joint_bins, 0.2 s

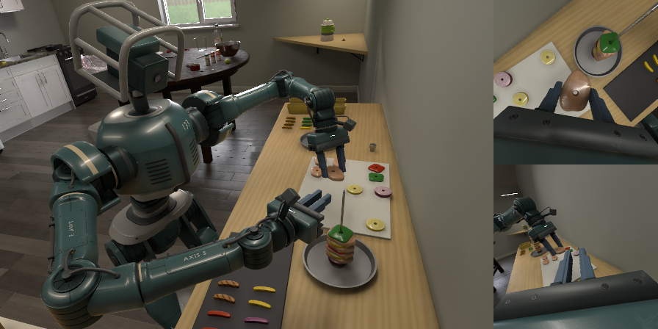R joints 82 33 -87 91 -8 23 -89, 529 65 282, 16 99 -3, 99 -16 -1, 14. L joints 111 70 -101 113 -85 76 13, 461 294 209, 30 -17 -94, -50 -87 0, 51. Torso joints 379. Base. Camera 764 -464 704, -56 67 -50, 80 60 -9

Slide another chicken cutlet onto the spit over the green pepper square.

128 128 128 128 128 128 128 33 139 100 128 123 128 134 177 115 128 128 128 128
